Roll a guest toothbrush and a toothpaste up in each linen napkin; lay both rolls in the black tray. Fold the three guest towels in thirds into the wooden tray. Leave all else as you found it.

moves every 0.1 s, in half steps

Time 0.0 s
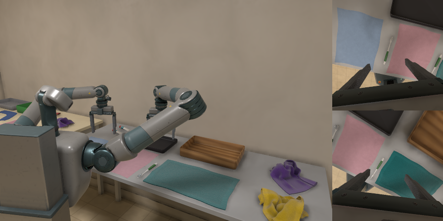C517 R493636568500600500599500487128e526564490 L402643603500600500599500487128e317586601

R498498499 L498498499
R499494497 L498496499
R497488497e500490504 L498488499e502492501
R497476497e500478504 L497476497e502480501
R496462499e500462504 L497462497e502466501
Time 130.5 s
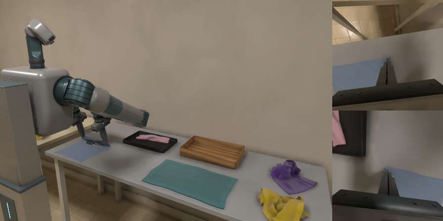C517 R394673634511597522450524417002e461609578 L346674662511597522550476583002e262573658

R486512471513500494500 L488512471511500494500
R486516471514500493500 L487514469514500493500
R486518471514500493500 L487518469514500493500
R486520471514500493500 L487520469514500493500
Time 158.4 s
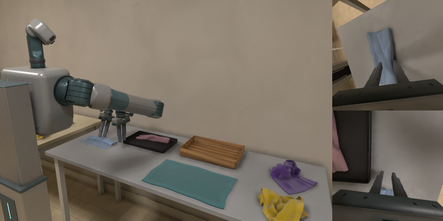C517 R424668631500600500446500416030e482592569 L379676667479590462544543579040e321581661

R490500498 L494470509519500490497
R480502501 L481484503520500488500
R462506504 L458496496522500487500
R444508506500498500500 L437502490523500485497
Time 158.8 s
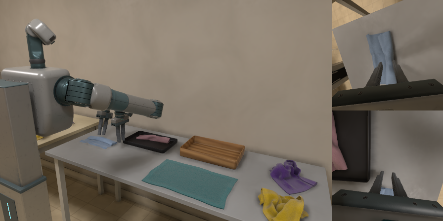C517 R422669631500600500446500416030e481593571 L377673668485595472546532583037e312575664

R426512507 L418504485525502486500
R415512509500496500497 L404502481525502486497
R410514510 L397502479525502486500
R410514510 L395502478523500485497
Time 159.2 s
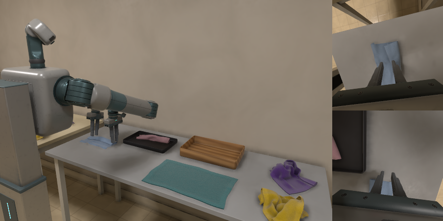C517 R409671633500600500447500415027e473596577 L363674666492599487549516586031e291572665

R415514509502498501500 L403502479520500487500
R424512507502498501500 L413500481517500490500
R440510504 L431500484514500493500
R458506503500498500500 L451500487510500496500
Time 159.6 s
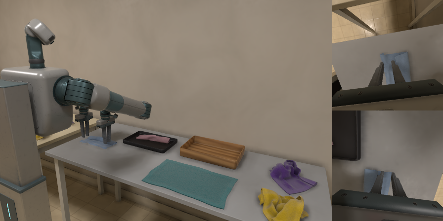C517 R396673634500600500448500415027e464598583 L348674663499600497549503587028e272570661

R476504501 L471500491e471494493
L488498493502500501497
L495498496500500500497
hold
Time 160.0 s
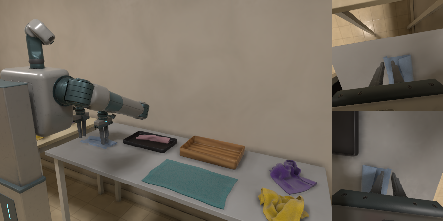C517 R393674635500600500449500414027e461599584 L345674662500600500550500587025e268569660

hold
hold
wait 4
L503498499
hold
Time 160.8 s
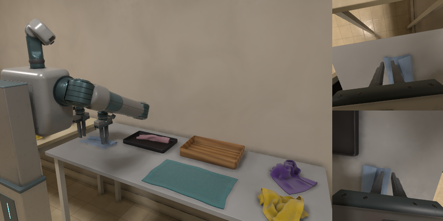C517 R393674635500600500449500414027e461599584 L345674662500600500550500587025e268569660

hold
hold
R501504498 L501504496
R501510498 L500510496
R499522497 L500522496
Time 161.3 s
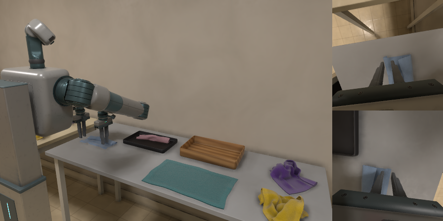C517 R393675635500600500449500414027e461600584 L345675662500600499550500587025e268570660

R499530497 L498530495
R497538497 L498536493
R499538497 L498538493
R499534497 L500532494
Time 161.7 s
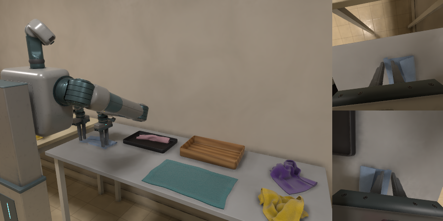C517 R393680635500600500449500414027e460602583 L344681662500600499549500587025e269573660

R499526497 L500526496
L500514496
hold
hold
